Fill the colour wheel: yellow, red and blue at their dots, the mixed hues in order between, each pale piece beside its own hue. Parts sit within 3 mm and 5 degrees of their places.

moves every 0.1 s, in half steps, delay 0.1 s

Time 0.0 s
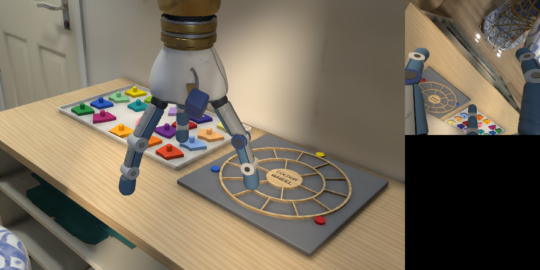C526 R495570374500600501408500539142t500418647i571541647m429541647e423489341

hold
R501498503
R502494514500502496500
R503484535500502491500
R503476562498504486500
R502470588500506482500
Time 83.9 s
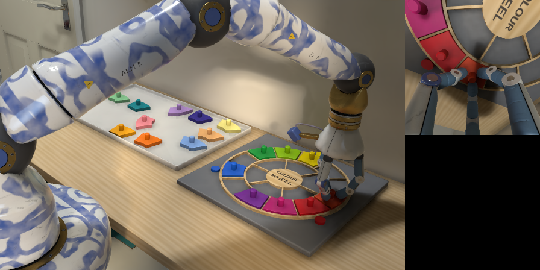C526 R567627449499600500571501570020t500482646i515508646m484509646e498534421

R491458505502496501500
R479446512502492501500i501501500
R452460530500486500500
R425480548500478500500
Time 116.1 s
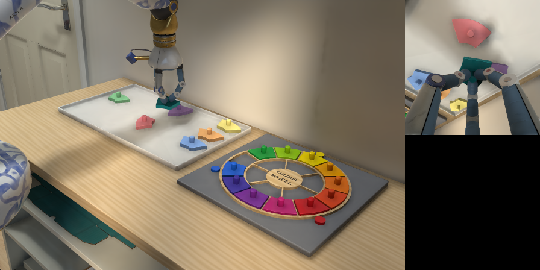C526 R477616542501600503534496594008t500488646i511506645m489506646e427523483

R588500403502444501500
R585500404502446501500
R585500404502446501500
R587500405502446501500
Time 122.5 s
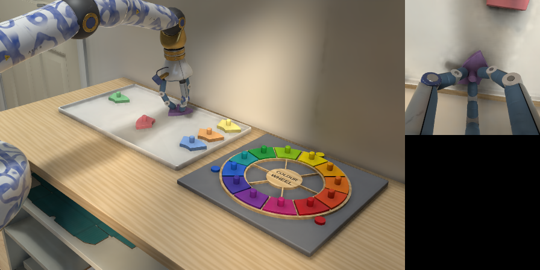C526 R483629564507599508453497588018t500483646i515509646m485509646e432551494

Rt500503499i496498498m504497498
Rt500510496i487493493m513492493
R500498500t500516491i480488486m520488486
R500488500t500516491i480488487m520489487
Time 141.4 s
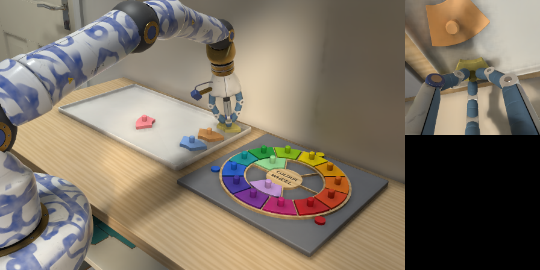C526 R518629539514598515494486599013t500486647i513507647m487508647e467549462

Rt500508496i490495494m510494494
R500490500t500507497i492496496m508495496
R501476498t500506497i493497496m507496496
R505452489
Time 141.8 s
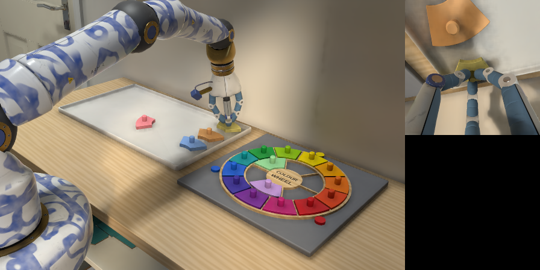C526 R518628539514598515494486599009t500488646i511506646m489507646e467549462

R513438478500498500500
R533448451501496498500i494497497
R550470426501494498500i493496496
R562486406500494500500
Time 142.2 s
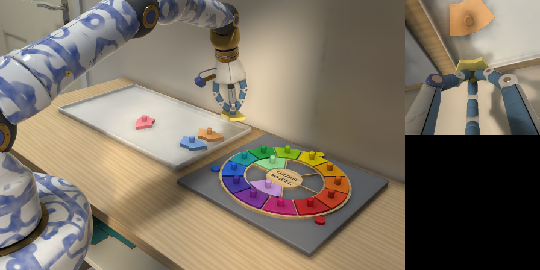C526 R521618533514598516492485599010t500488646i511506646m488507646e468539458

R569496396500492500500
R572498390501492498500i492496496m508495495
R572498390499492497500
R572500390499492497500m508495496
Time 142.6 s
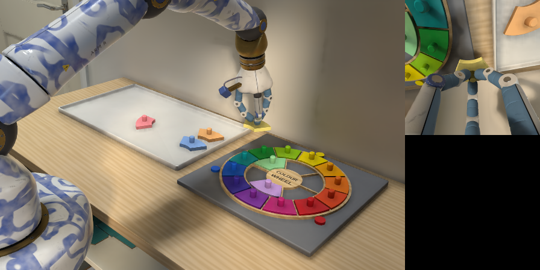C526 R536616512514597518487484598009t500488646i511506646m489507646e475528444

R571500392501492498500t500507497m508495496
R565500400500492500500i491495496
R556504414500494500500
R540522442
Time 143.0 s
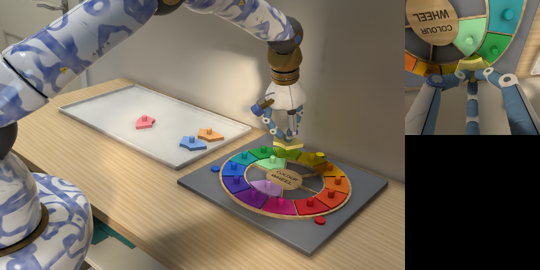C526 R551616489515597519480484597009t500488646i511506646m488507646e482525430

R522534469499498497500t500506497i492496496
R508532488
R502522496500500500500i493496496m507495496
R500510500t500505498i494497497
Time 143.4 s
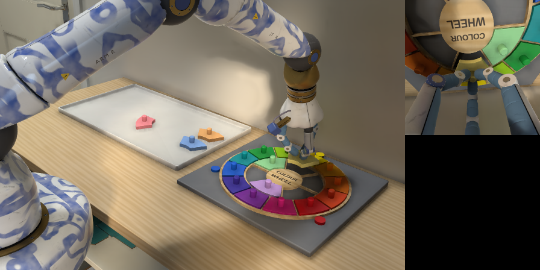C526 R557622480515597519478484596009t500488646i511506646m488507646e486528426

R500502500m506496497
hold
hold
R500504500i495497497
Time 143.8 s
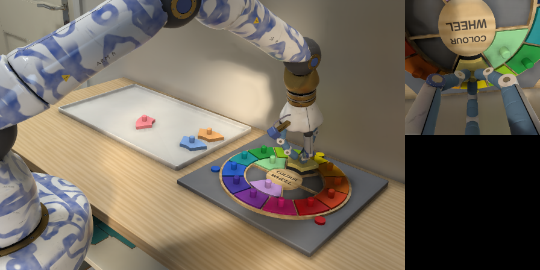C526 R557623480515597519479484596010t500488646i511506646m488507646e487528426

R500508500497502501500m505497497
R499510497
R497510496498502504500t500503498i496498498m504498498
R499510497494500508500t500501499i499499499m501499499
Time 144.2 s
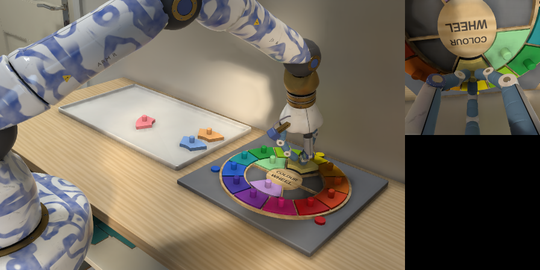C526 R557625480515597518480485597010t500488646i511506646m488507646e487529426

R503510504488500510500t500499500i501500500m499500500
R505506504489500508500t500499500i501501500
R501502503t500498500i502501500m499501500
R500500500499500502500t500497500i502501500m498501500
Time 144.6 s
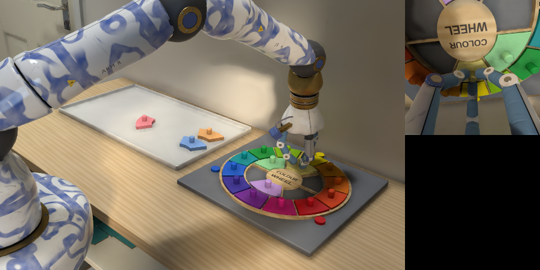C526 R557627480509599512481490598013t500486646i512507646m487507646e489535429

Rt500496500i503502500m497502500
hold
Rt500498500
R500498500i501501500
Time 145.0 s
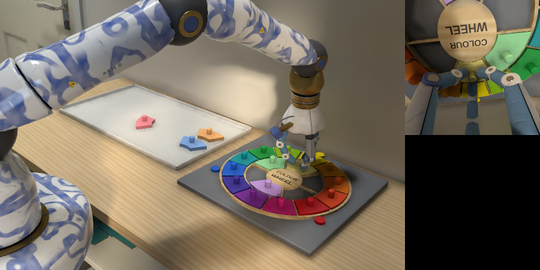C526 R557627480508599512481490598020t500482646i515509646m484509646e489536430

R500488500t500499500
R497476501
R489458508
R478448518497502501500
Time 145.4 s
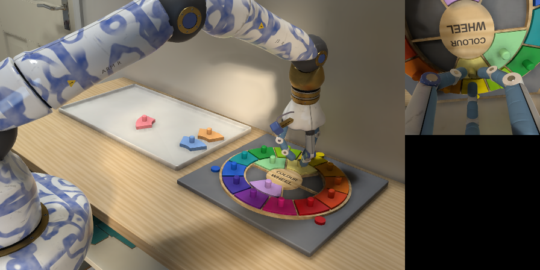C526 R557623480508599512481490598021t500481646i516509646m484509646e488535430

R451464541496502503500
R427484562494502504500
R410494578494502504500
R402498586494502504500
